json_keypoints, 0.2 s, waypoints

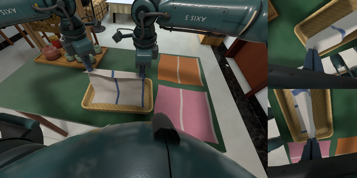R 411 50 160, 0 -1 -100, 99 15 0, 3. L 385 253 174, -2 0 -100, -60 -80 1, 2. Base. Head 12 52. Camera 103 16 456, 60 13 -79, 21 -98 0
{"right": {"points": [411.6, 50.5, 279.7, 400.2, 48.0, 159.7, 422.7, 51.5, 159.7]}, "left": {"points": [386.7, 253.8, 294.4, 378.2, 244.4, 174.6, 391.5, 262.4, 174.3]}, "base": [0.0, 0.0, 0.000], "head": [0.210, 0.907]}

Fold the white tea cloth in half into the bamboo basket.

{"right": {"points": [424.2, 52.0, 266.3, 411.8, 48.5, 146.3, 436.7, 52.3, 146.3]}, "left": {"points": [397.3, 255.4, 282.4, 388.3, 245.9, 162.5, 402.8, 265.4, 162.3]}, "base": [0.0, 0.1, 0.000]}
